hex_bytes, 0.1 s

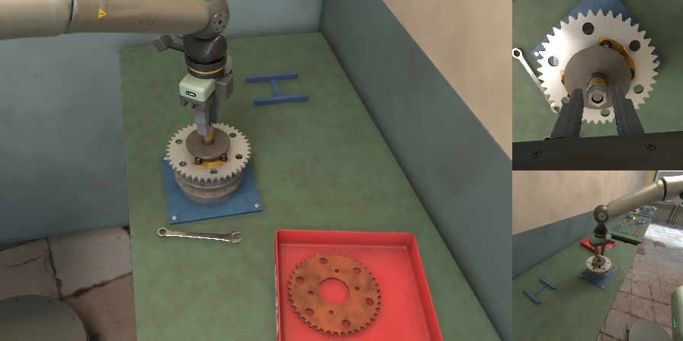R -63 605 692, 0 100 0, 39 0 92, 30. Camera 777, 3 73 69, 100 -4 0

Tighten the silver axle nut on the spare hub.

800800800800800800FFF
